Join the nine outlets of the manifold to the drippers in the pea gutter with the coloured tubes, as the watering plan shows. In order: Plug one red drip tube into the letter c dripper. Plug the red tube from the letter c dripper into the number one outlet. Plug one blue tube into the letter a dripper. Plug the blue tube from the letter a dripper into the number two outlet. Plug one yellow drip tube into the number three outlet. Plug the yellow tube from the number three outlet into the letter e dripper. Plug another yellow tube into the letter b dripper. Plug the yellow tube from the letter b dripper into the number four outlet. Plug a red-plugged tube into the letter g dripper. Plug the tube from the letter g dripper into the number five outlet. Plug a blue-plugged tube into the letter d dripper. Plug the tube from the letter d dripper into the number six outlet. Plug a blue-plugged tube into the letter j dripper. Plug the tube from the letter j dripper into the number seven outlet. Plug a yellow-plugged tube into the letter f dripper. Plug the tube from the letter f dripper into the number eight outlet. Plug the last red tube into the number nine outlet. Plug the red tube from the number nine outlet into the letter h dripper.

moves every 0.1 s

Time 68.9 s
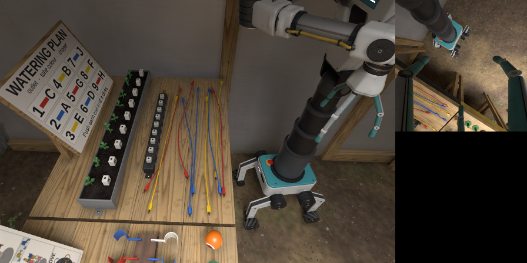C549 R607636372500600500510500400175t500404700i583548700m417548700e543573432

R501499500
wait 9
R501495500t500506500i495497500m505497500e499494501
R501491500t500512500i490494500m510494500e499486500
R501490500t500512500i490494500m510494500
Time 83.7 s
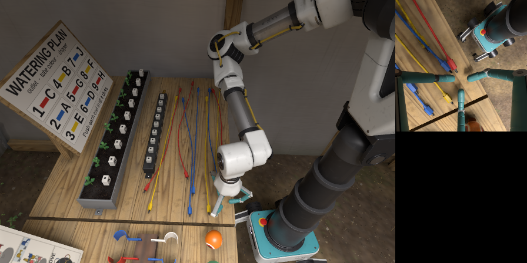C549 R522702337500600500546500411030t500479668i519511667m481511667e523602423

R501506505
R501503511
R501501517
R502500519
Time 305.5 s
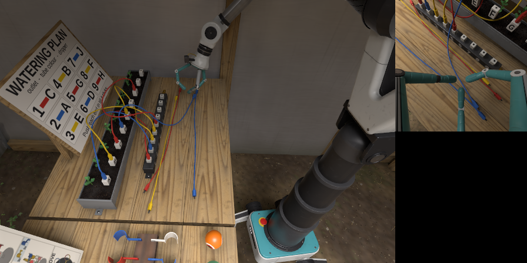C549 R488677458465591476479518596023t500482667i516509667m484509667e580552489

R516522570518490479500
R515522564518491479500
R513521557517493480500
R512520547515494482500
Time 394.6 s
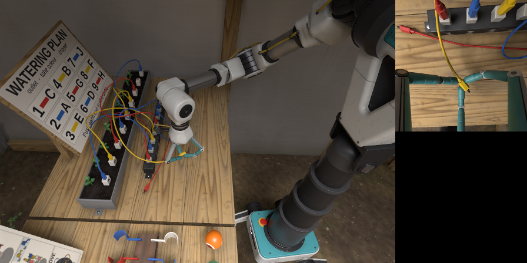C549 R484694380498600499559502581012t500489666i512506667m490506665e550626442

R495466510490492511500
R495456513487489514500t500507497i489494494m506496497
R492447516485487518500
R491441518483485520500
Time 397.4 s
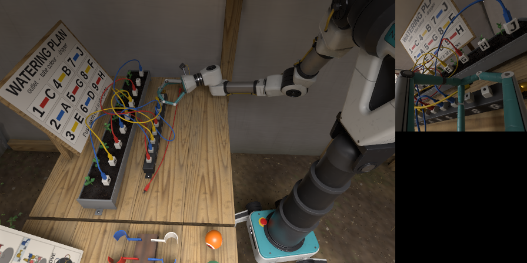C549 R449679458405521476511592537000t500495667i505503668m495503668e596643435

Rm503499498
hold
hold
hold
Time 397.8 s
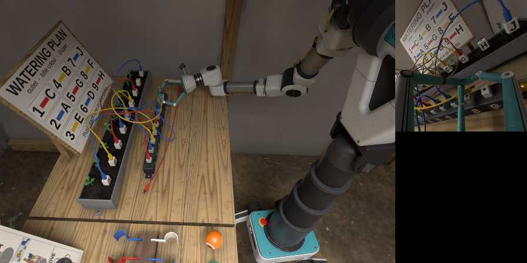C549 R449679458405522476512592537000t500495667i504503668m495503667e596643435

hold
R501498499
hold
hold
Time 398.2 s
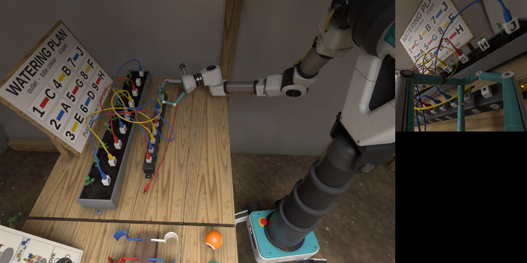C549 R449679458405522476512592537000t500495667i504503668m495503667e596643435

Ri497499498
R502495500500499500500t500501499
R507486502503497498500t500496499i502502499m498501499
R512478503508492496500t500488500i509506500m492505500
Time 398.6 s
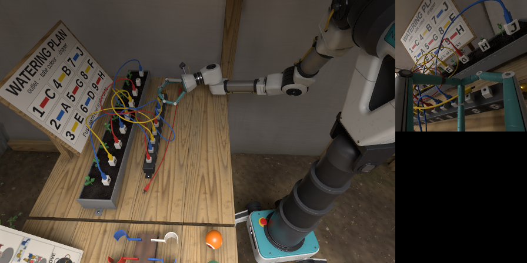C549 R450677459406523475512591539002t500492666i506504668m494504667e596643436

R514474505517483492500t500486500i513508500m489507500
R513475505525474488500t500490501m491505501
R511478505533466484500i505503500
R510481505537461482500i501500500
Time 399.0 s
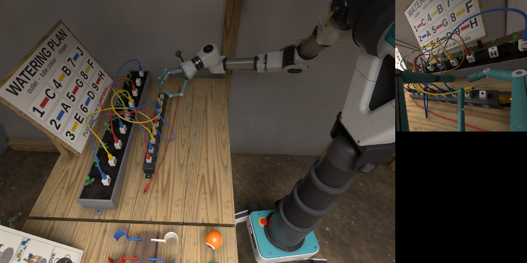C549 R454671459419543460508576564027t500480667i518511668m484510668e598630455

R510483506540459480500
R508487505541458480500
R502492504541457482500t500501500e435437534
R498499502540457484500i499499500e429453515
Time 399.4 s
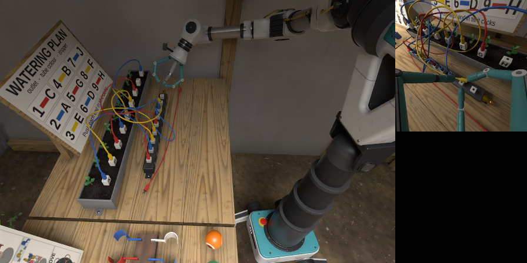C549 R457671459447572455489547588027t500480667i517511668m483510668e584607475

R493504501539457485500
R490506500538457486500
R489507499536458486500
R488508498531460486500
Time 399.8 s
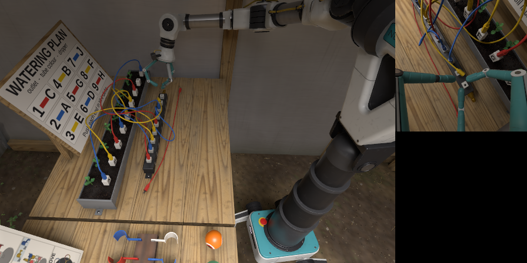C549 R457675461481595475447512584026t500481667i517510668m483510668e562598474

R489510496521466486500
R490512496509473485500
R492514495499481484500
R495513494493487485500
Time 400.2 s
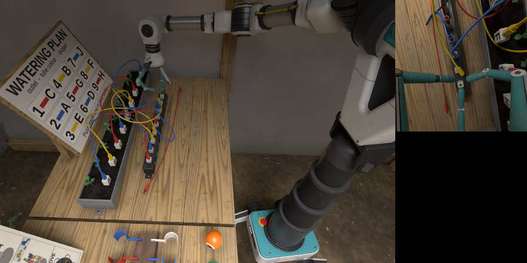C549 R455680461503598482427515567026t500481667i517510668m483510668e544597464

R498508494494492489500
R501503495
hold
R503499498500500500500
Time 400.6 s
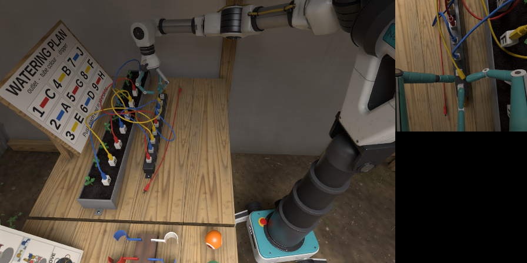C549 R455682460511597478425523562026t500481667i517510668m483510668e534595456

hold
hold
R504506495
R507514491499500500500
R508520489
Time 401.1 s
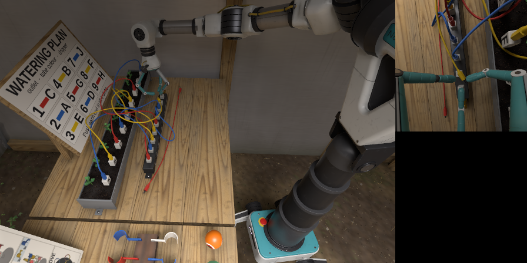C549 R455684459511597477425523562026t500481667i517510668m483510668e534596456

R507520489
R505516491
R504513493
R503508495
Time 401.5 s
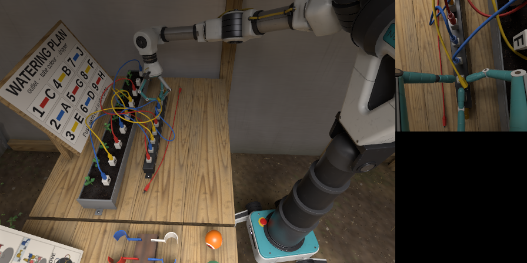C549 R456690456511597476425524562026t500481667i517510668m483510668e535599455

hold
hold
Rt500502501i497498500m503498500
Rt500504501i495497500m504497500
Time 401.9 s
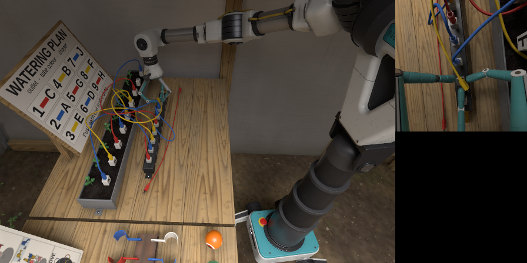C549 R457691455511597476425524562025t500481667i516509668m484510668e535599455

R502498499t500505500m504497500
Rt500506500i495497500m505497500
Rt500506499i500500499m500501499
Rt500501499i497499498m502500499
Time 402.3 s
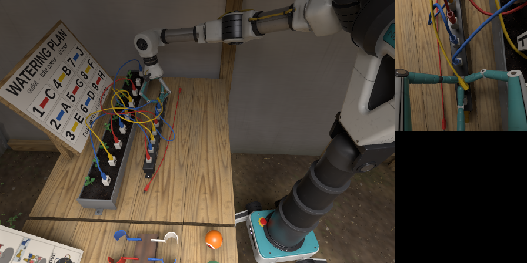C549 R457691455511597476425524562015t500487668i513508669m487506668e535599455

Rt500502498i494496496m505498497
Rt500501498i493495496m506497497
R502497499t500503498i493496496
R502494499m504499499
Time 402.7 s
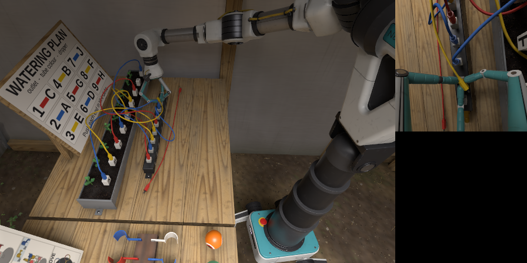C549 R457691455511597476425524562013t500488666i512507668m489505666e535599455

R502490499t500502499
R503485499m503500500
R504481499t500503499i494496497m504499498
R506478499
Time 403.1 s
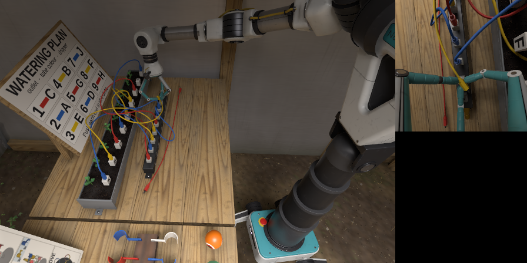C549 R457688456511597477425524562012t500488666i512507668m489505667e536599456

R506477499
R506483499
hold
R503495499
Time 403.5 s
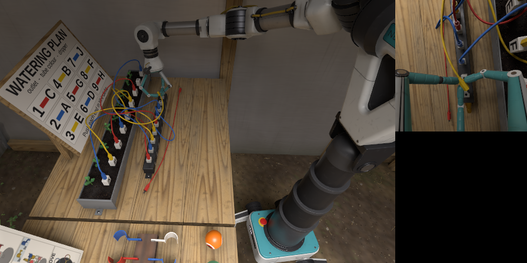C549 R458683456511597477425524562012t500489666i512507668m490505666e538597459

hold
hold
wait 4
R502498498
hold
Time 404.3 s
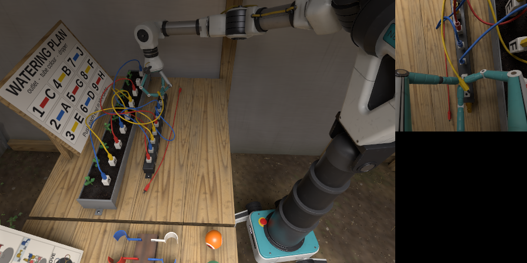C549 R458683455511597476425524562012t500489666i512507668m490505666e538597460

hold
hold
R503494500500503505500t500503498i492496496m505498498e514506508
R504490501501506511500t500506497i489494494m508497496
R506485503501509518500m508497496
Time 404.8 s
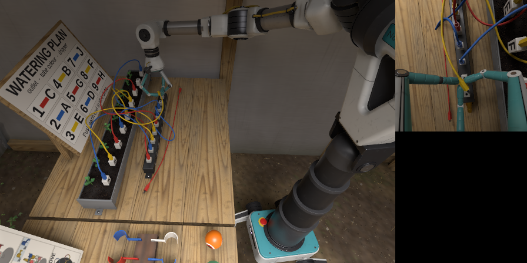C549 R458682455507597477426521564010t500489665i511507668m490504665e542599462

R507481504500512522500t500506497
R507480503496517523500i489492494m508498497
R506481502491522521500
R504484501483527517500
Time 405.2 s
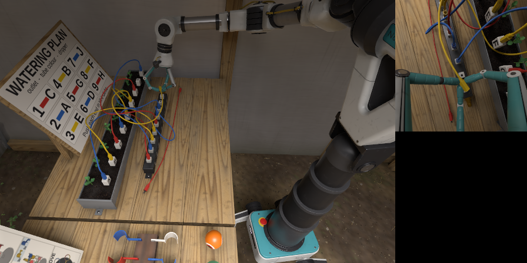C549 R458678457484596477432506573008t500491665i511508668m492503665e562598474

R502488500477530512500
R501491500472531509500
R501494500470532508500e538523498
R501495501470532508500e540529493
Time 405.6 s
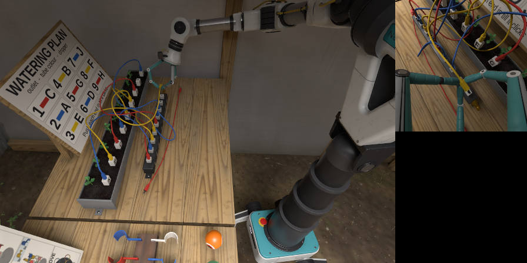C549 R457673456460583462460521589008t500491665i511508669m492502665e575600477

R502496501470533508500e541535487
R501497502469532509500e540540481
R501500502469531510500
R500503503468530511500
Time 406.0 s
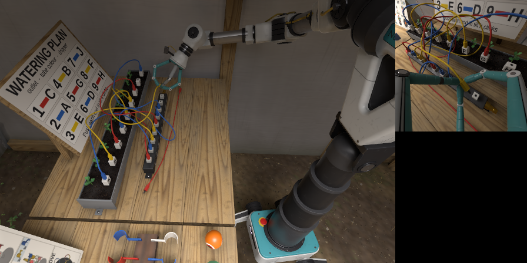C549 R455671456438565455488548587008t500491665i512507669m492502665e588611473

R500505503468529512500
R500507502468528513500
R501508502469528513500
R500509501471526512500
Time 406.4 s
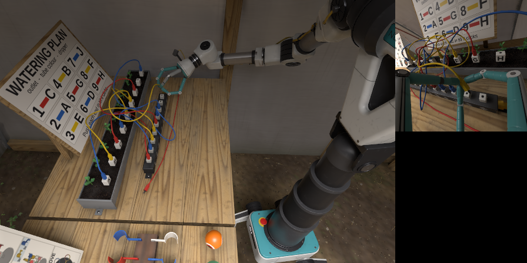C549 R454671457420543458502572570008t500491665i512507669m492502665e597628458

R499511500474523511500
R496513499479518509500
R495515498483515508500
R494515497487511506500
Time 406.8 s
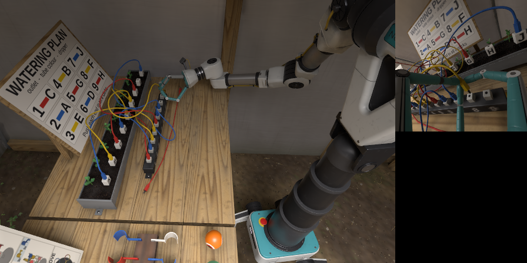C549 R452674458407522470507589544008t500491665i512507669m492502665e599640441

R495514497491508505500
R497509498494505503500
R499504499497503502500
R500500499
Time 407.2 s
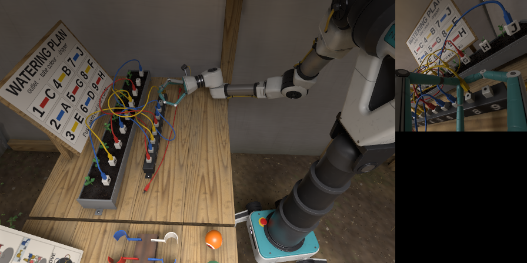C549 R450678458404515475506593536008t500491665i512507669m492502665e596644433

hold
hold
hold
hold
R499501492498500502500t500504498i490493493m506499498
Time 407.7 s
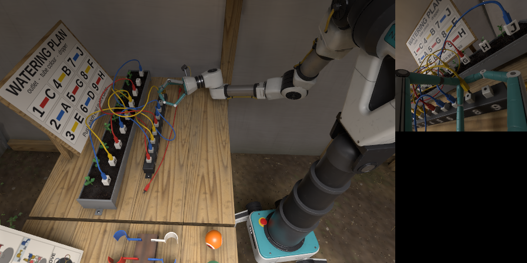C549 R450678458404515476506593536008t500491665i512507669m492502665e595645432

R498503487497500504500t500504499i491494494m505499499
R497505486497500504500t500503499m504500499
R497505490i492494495
R497504494t500503499m504500499
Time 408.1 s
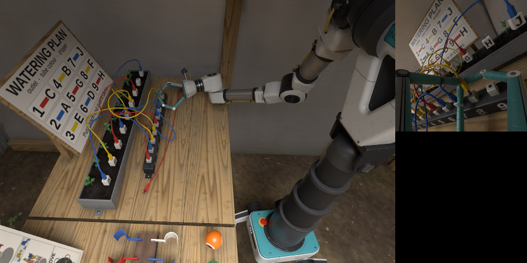C549 R449679455404511476502594533008t500491665i512508669m492503665e593646428

R498504496i492495495m503500499
R498504497t500502499
R499503498t500502499
R500503498
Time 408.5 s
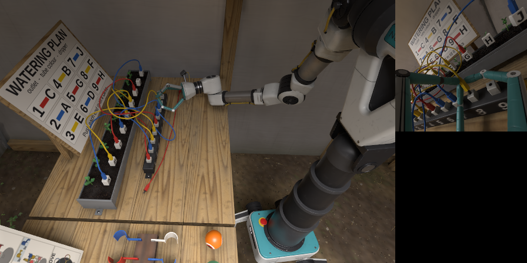C549 R448681454404511476502594533009t500490666i512508669m492502665e592647427

R501502499501500499500
R503502499505500494500i493495496m503501500
R505501499510499488500
R508501499514498483500t500503499
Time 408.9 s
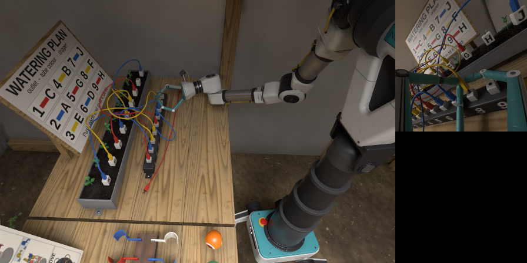C549 R448682454404514475505593535009t500489666i512507669m492502665e593646430

R509501500515498482500
R507501500512498486500
hold
hold
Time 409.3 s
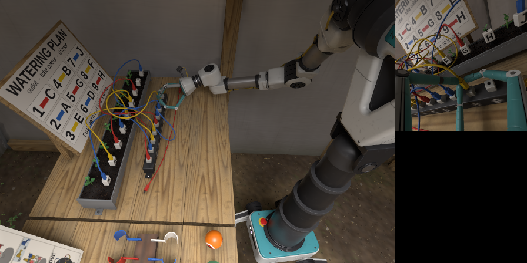C549 R450683454409534477519585548009t500490666i513506669m492502666e599639444

hold
hold
hold
R504501500t500505498i488495493m507499496
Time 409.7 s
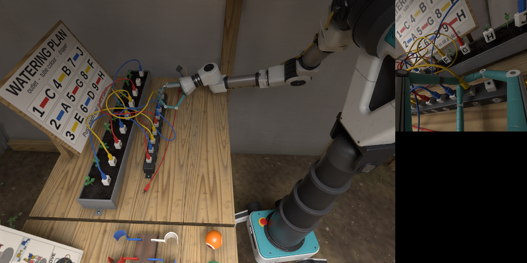C549 R450684454409536477521584550009t500490666i513506669m492502666e599638445

R505503501t500509496i483493490m511496493
R505505501t500509495i483492489m511496492
R504507501t500508496i483492489
R503509500
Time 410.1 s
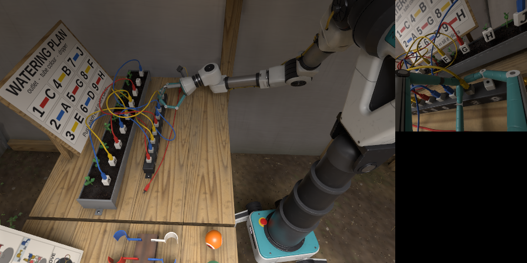C549 R450684454409535477520584550006t500492664i512506669m493500665e600638445

R502510500t500507498
R503511500
R504510501
R504508500m510499494
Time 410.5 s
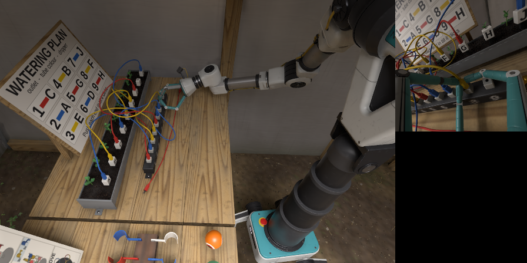C549 R450685454409535477520584550007t500491665i512506669m494499665e599639443

R503508499
R501508499
hold
R501507500
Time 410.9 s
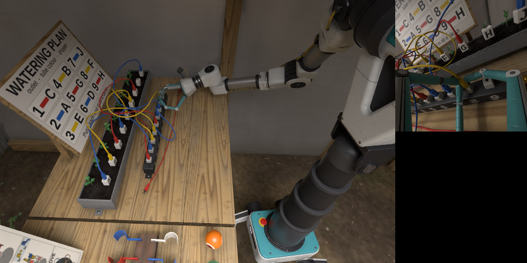C549 R450686454409535477520584550007t500491665i513506669m494499665e599639443

R501507501
R502507501
Ri482493489m510501494
R502508500
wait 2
R502502500
R501497499t500506498i486495492m507500495
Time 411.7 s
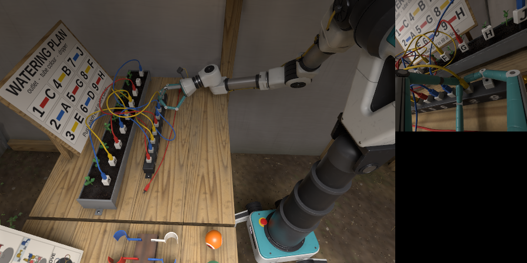C549 R450685454409536477521584550007t500491665i513506669m494499665e599639443

R501496499t500502500i495498498m503500499
R501495499t500499500i501500500m500499500
R501494499t500498500m499500500
R501493499t500497500i501500499
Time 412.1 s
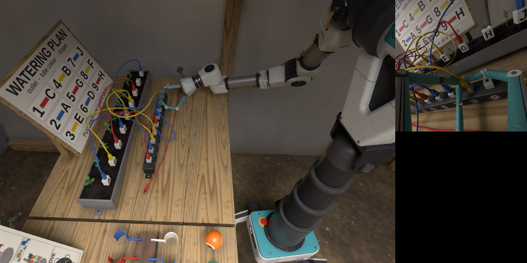C549 R451685454410536477521584550010t500489665i514507670m492500666e600638445

Rt500497500i502500499m498502499
Rt500494501i504502499m494505500
Rt500493502i505503499m490509501
Ri502503499m492507502
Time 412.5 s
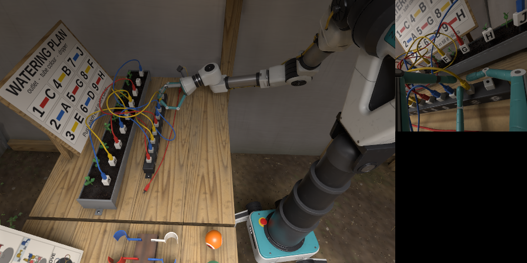C549 R451684454409536477521584550024t500482666i519509669m485507666e600638445

Ri500501499
Rm499502501
R501498499m500501500
R503497500i499500500
R506496500
R512494502t500499501
